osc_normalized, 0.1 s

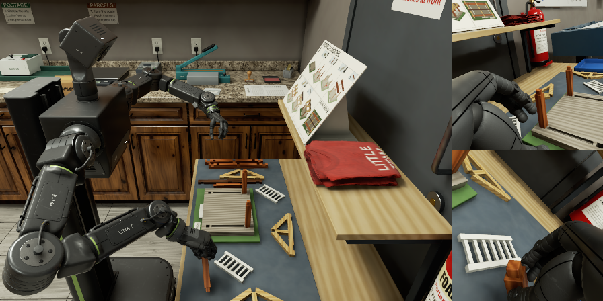R 421 -285 97, 19 -4 -98, 98 0 19, 15, tips 12 24 106, 18 51 106, 3 53 105, -8 34 56, -18 33 50. L 443 255 207, -13 -64 -76, -77 55 -32, 34, tips 12 -16 104, 20 -63 105, 5 -63 105, -8 -33 55, -18 -33 50. Base. Camera 481 -918 812, 0 87 -50, 100 0 0

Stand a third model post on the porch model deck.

[-0.001, 0.066, 0.051, 0.112, 0.006, -0.001, 1.00, 0.000, 0.000, 0.000, 0.000, 0.000, 0.000, 0.000, 0.000, 0.000, 0.000, 0.000, 0.000, 0.000, 0.000, 0.000, 0.000, 0.000, 0.000, 0.000, 0.000, 0.000, 0.16, 0.000, 0.000, 0.000, 0.000, 0.000, 0.000, 0.000, 0.000, 0.000, 0.000, 0.000, 0.000, 0.000, 0.000, 0.000, 0.000, 0.000, 0.000]
